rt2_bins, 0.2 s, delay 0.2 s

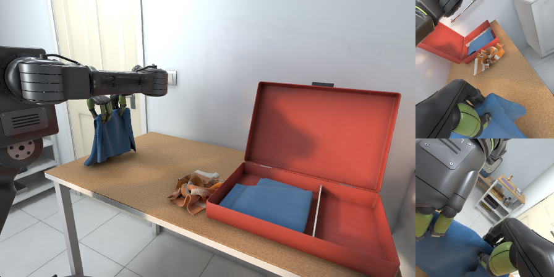R 496 60 222, -2 7 -100, -17 98 7, 5, tips 16 40 122, 20 60 125, 4 61 125, -13 60 121, -28 58 109. L 360 23 223, 0 -1 -100, -24 97 -1, 2, tips 15 -42 121, 20 -60 125, 3 -60 124, -13 -57 123, -28 -58 110. Base. Camera -293 -843 501, 83 44 -33, 48 -88 4

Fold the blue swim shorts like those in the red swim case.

0 130 127 151 128 128 120 255 128 128 128 128 127 128 128 128 128 128 128 128 128 128 128 130 131 151 128 128 121 255 128 128 128 127 129 127 128 128 128 128 128 128 128 128 128 128 128 128
